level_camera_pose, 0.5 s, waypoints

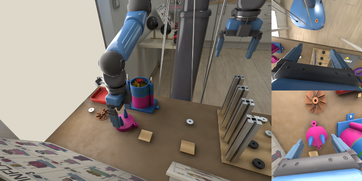R -87 406 387, 0 100 1, 36 -1 93, 94. L 360 247 524, 0 100 0, 93 0 -36, 94. Base. Camera 462, -5 60 80, 100 8 0
R478601347500600501536499593094 L590562381500600500593500464094 B500500500

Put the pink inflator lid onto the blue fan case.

R478611347500600500536500593094
